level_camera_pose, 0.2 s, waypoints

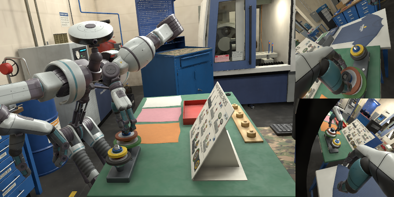R -328 320 581, 0 100 -1, 80 1 60, 58, tips 21 18 154, 30 97 155, 6 97 155. L -148 397 979, 0 100 0, -53 0 85, 52, tips 22 -21 154, 30 -94 155, 6 -94 154. Base. Camera 546, -3 28 96, 99 11 0
R418580395500600499580501560058t500500500i500500500m500500500 L463599495500600500447500585052t500500500i500500500m500500500 B500500500

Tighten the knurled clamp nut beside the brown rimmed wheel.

R418580395500600499580501560059 L463601495500600500447500585052
